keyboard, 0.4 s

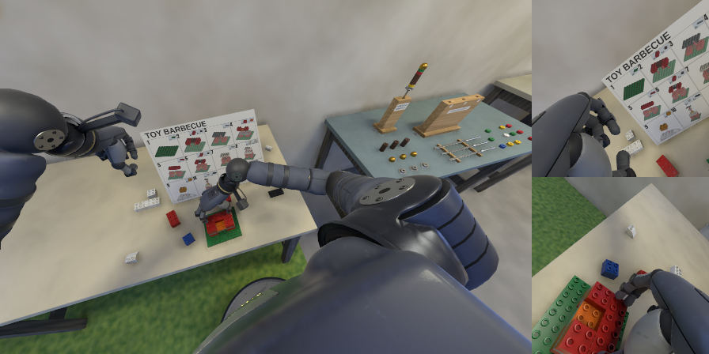R -180 597 280, -3 100 -1, -93 -3 -36, 67, tips 17 5 124, 24 88 125, 8 86 123, -10 40 62, -21 39 56. L -315 322 282, 0 100 0, 37 0 -93, 12, tips 18 -28 106, 17 -66 108, 6 -44 74, -10 -40 66, -22 -39 59. Base. Head -37 53. Camera 663, 0 80 60, 100 0 0

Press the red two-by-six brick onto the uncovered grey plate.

R> a4 r26 s3 i1 j1 x2 thumb 0 -3 1 index 0 2 0 middle 0 2 0 ring 0 1 1
